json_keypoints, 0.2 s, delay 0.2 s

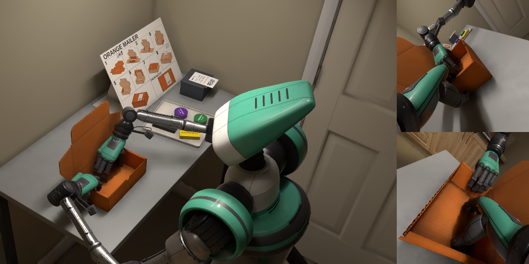R 573 -32 816, 2 1 -100, 0 100 1, 83, tips 15 -4 124, 21 94 126, 4 94 125, -12 97 122, -27 95 107. L 553 118 828, 18 -27 -95, 1 96 -27, 31, tips 16 -33 122, 21 -79 125, 4 -79 124, -12 -78 121, -28 -81 110. Base. Camera -243 1056 2158, 32 -70 -64, -86 -50 12
{"right": {"points": [570.7, -33.4, 936.1, 572.6, -83.4, 815.4, 572.7, 19.8, 816.8], "thumb": [15.4, -4.3, 124.1], "index": [21.0, 93.6, 125.7], "middle": [4.5, 94.1, 124.7], "ring": [-12.4, 96.6, 121.8], "little": [-27.4, 95.2, 106.9]}, "left": {"points": [531.7, 150.1, 941.2, 553.6, 142.0, 820.8, 552.8, 93.1, 834.7], "thumb": [15.9, -33.2, 122.1], "index": [21.2, -79.1, 124.9], "middle": [4.0, -79.1, 124.5], "ring": [-12.1, -78.3, 121.1], "little": [-27.9, -80.9, 109.5]}, "base": [0.0, 0.0, 0.000]}

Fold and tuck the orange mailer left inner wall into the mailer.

{"right": {"points": [572.2, -34.4, 919.5, 572.7, -85.0, 799.3, 572.9, 16.9, 799.6], "thumb": [15.4, -1.5, 124.5], "index": [21.2, 94.6, 125.5], "middle": [3.8, 95.1, 125.7], "ring": [-12.3, 96.7, 121.8], "little": [-27.6, 96.9, 106.7]}, "left": {"points": [533.8, 143.8, 938.7, 558.1, 131.2, 821.2, 558.0, 107.1, 826.3], "thumb": [18.4, -60.7, 111.2], "index": [20.8, -59.2, 121.6], "middle": [4.0, -66.8, 122.5], "ring": [-12.0, -72.6, 120.9], "little": [-27.0, -80.5, 109.8]}, "base": [0.0, 0.2, 0.001]}
